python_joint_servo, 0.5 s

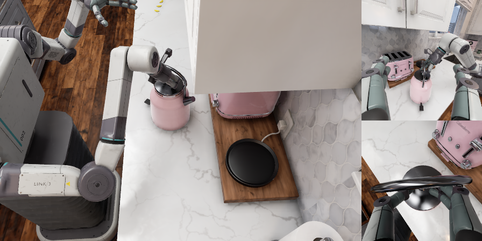R joints 71 1 -53 95 54 -95 111, 579 146 233, 27 44 -85, 81 -59 -4, 29, tips 0 -23 145, 12 22 147, -12 23 147. L joints 6 40 44 133 -83 68 -106, 418 308 411, 78 -62 -7, -62 -78 4, 126, tips 0 75 145, 12 -74 147, -12 -74 147. Torso joints 289. Camera 592 -556 969, 3 57 -82, 100 -5 0
right.servo_j([1.231, 0.021, -0.930, 1.663, 0.942, -1.657, 1.933])
right.gripper.move(0.029)
right.move_thumb(0.000, -0.023, 0.145)
right.move_index(0.012, 0.022, 0.147)
right.move_middle(-0.012, 0.023, 0.147)
left.servo_j([0.097, 0.692, 0.770, 2.328, -1.450, 1.193, -1.843])
left.gripper.move(0.126)
left.move_thumb(0.000, 0.075, 0.145)
left.move_index(0.012, -0.074, 0.147)
left.move_middle(-0.012, -0.074, 0.147)
torso.move(0.289)

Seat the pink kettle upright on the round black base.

right.servo_j([1.222, 0.043, -0.915, 1.707, 0.950, -1.681, 1.942])
right.gripper.move(0.040)
right.move_thumb(0.000, -0.031, 0.145)
right.move_index(0.012, 0.030, 0.147)
right.move_middle(-0.012, 0.030, 0.147)
left.servo_j([0.099, 0.767, 0.739, 2.341, -1.511, 1.189, -1.747])
left.gripper.move(0.121)
left.move_thumb(0.000, 0.067, 0.145)
left.move_index(0.012, -0.066, 0.147)
left.move_middle(-0.012, -0.066, 0.147)
